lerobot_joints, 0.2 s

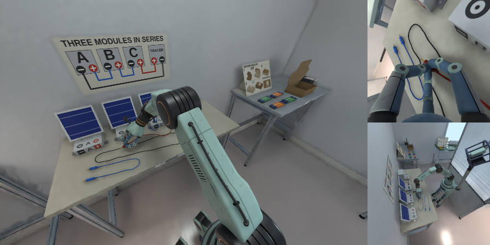R joints 11 37 79 53 64 59, 598 54 904, 17 67 -72, -9 -72 -69, 0, tips 0 -3 140, 11 0 144, -10 3 143. Torso joints 183. Base. Camera 39 150 1443, 54 -55 -63, -71 -70 0
{"j1.pos": 11.4, "j2.pos": 36.5, "j3.pos": 78.7, "j4.pos": 53.2, "j5.pos": 64.1, "j6.pos": 59.1, "grip.pos": 0, "thumb_x.pos": 0.0, "thumb_y.pos": -3.4, "thumb_z.pos": 139.9, "index_x.pos": 11.0, "index_y.pos": 0.5, "index_z.pos": 144.0, "middle_x.pos": -9.6, "middle_y.pos": 3.2, "middle_z.pos": 143.4, "t1.pos": 183.3, "forward.pos": 0.0, "left.pos": 0.0, "turn_left.pos": 0.0}

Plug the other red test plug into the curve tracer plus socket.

{"j1.pos": 15.1, "j2.pos": 29.6, "j3.pos": 86.4, "j4.pos": 52.6, "j5.pos": 60.2, "j6.pos": 49.0, "grip.pos": 17, "thumb_x.pos": 0.0, "thumb_y.pos": 12.0, "thumb_z.pos": 128.5, "index_x.pos": -20.9, "index_y.pos": -12.2, "index_z.pos": 117.4, "middle_x.pos": 20.4, "middle_y.pos": -11.2, "middle_z.pos": 117.1, "t1.pos": 183.3, "forward.pos": 0.0, "left.pos": 0.0, "turn_left.pos": 0.0}
